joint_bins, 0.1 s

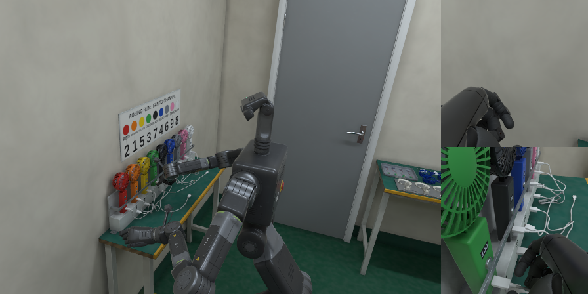R joints 54 32 -69 78 13 -91 150, 604 -291 93, 58 1 -81, -4 -100 -5, 9, tips 17 30 106, 18 64 108, 6 43 74, -10 41 65, -21 39 58. L joints 10 59 -45 129 -25 -64 129, 443 250 160, 66 -34 -67, -67 -66 -34, 12, tips 18 -28 107, 17 -66 108, 6 -44 74, -10 -40 66, -22 -39 60. Torso joints 352. Base. Camera -201 1169 1023, 28 -88 -38, -94 -32 7

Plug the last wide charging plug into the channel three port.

125 137 127 144 126 127 126 24 128 128 128 128 128 128 128 128 128 128 128 128 128 128 128 131 133 127 127 137 135 123 33 128 128 128 128 128 128 128 128 128 128 128 128 128 128 128 128 128 128 128
